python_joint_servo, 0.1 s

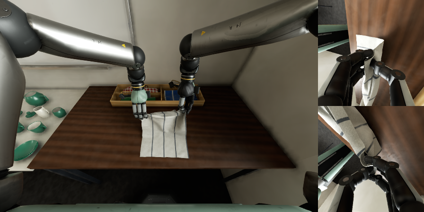R joints 132 13 -136 94 -59 57 -161, 493 -123 217, -33 1 -94, 75 -61 -27, 0, tips 0 -3 143, 23 -6 143, 0 14 150, -23 -3 143. L joints 124 13 -131 91 -60 52 -16, 491 90 175, -35 -5 -93, 94 -1 -35, 0, tips 0 4 141, 23 -4 143, 0 -13 147, -23 -6 145. Torso joints 689. Base. Head 0 46. Camera 137 0 616, 69 0 -72, 0 -100 0
right.servo_j([2.297, 0.226, -2.380, 1.633, -1.035, 0.987, -2.810])
right.gripper.move(0.000)
right.move_thumb(0.000, -0.003, 0.143)
right.move_index(0.023, -0.006, 0.143)
right.move_middle(0.000, 0.014, 0.150)
right.move_ring(-0.023, -0.003, 0.143)
left.servo_j([2.156, 0.223, -2.287, 1.595, -1.040, 0.913, -0.281])
left.gripper.move(0.000)
left.move_thumb(0.000, 0.004, 0.141)
left.move_index(0.023, -0.004, 0.143)
left.move_middle(0.000, -0.013, 0.147)
left.move_ring(-0.023, -0.006, 0.145)
torso.move(0.689)
base.move(0.000, 0.000, 0.000)
head.move(0.000, 0.799)

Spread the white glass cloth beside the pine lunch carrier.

right.servo_j([2.246, 0.195, -2.403, 1.571, -1.015, 0.954, -2.818])
right.move_thumb(0.000, 0.009, 0.136)
right.move_index(0.023, -0.007, 0.142)
right.move_middle(0.000, -0.006, 0.142)
right.move_ring(-0.023, -0.004, 0.142)
left.servo_j([2.089, 0.205, -2.282, 1.515, -1.073, 0.882, -0.340])
left.move_thumb(0.000, -0.004, 0.137)
left.move_index(0.023, -0.005, 0.143)
left.move_middle(0.000, -0.002, 0.143)
left.move_ring(-0.023, -0.003, 0.144)
